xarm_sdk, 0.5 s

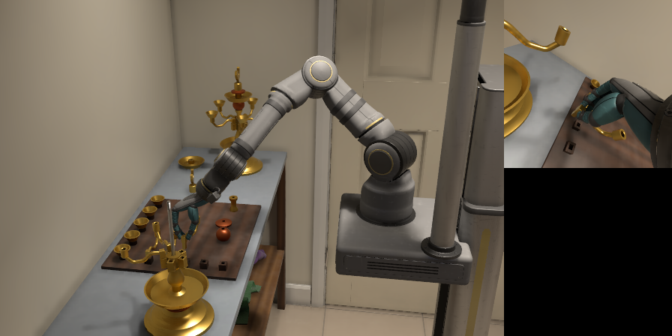R 547 165 120, 3 22 -97, 99 -12 0, 6, tips 13 30 104, 17 49 105, 4 47 105. Base. Camera 146 1336 857, 17 -89 -42, -98 -18 -2
arm.set_servo_cartesian([547.4, 164.9, 120.0, 179.7, -12.8, 82.9])
arm.set_gripper_position(61)
arm.move_thumb(13.1, 29.7, 104.2)
arm.move_index(17.2, 49.1, 105.1)
arm.move_middle(3.5, 47.2, 105.2)
base.move(0.0, 0.0, 0.0)

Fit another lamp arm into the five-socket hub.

arm.set_servo_cartesian([499.7, 261.1, 220.4, 180.0, -10.5, 61.1])
arm.set_gripper_position(0)
arm.move_thumb(14.9, 47.3, 97.5)
arm.move_index(16.8, 38.3, 101.1)
arm.move_middle(3.8, 40.6, 102.1)
base.move(-0.2, 0.0, 0.0)
